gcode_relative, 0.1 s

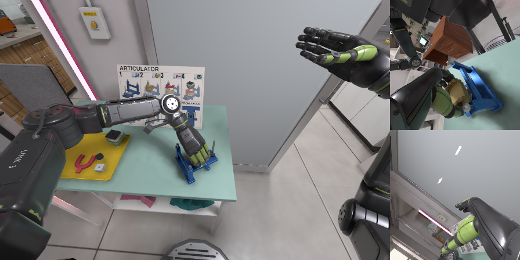R 473 -229 461, 10 99 10, 99 -11 12, 96, tips 15 -12 123, 21 106 124, 4 106 125, -13 107 122, -28 104 102. L 435 26 72, 16 -26 -95, 86 51 0, 66, tips 16 -7 124, 21 -88 125, 4 -88 125, -12 -82 122, -27 -84 109. Base. Camera 104 4 568, 69 5 -73, 7 -100 0

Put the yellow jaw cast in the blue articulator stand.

T2 G91 G1 X0.0 Y0.0 Z-1.8 A0.0 B0.0 C0.0 S50.2
